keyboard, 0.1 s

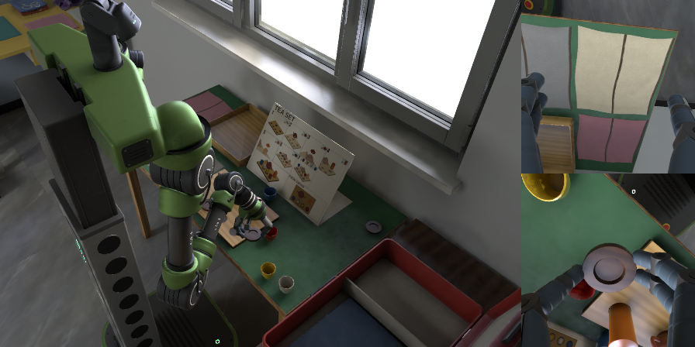R -23 1239 1012, 1 100 -1, -99 1 12, 50, tips 0 -33 145, 12 33 146, -12 34 147. L -518 1114 1598, 0 100 0, -65 0 76, 126, tips 0 75 145, 12 -74 147, -12 -74 147. Base. Camera 1338, 0 69 73, 100 0 0

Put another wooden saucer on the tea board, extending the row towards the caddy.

R> a14 f2 w14 q2 x15
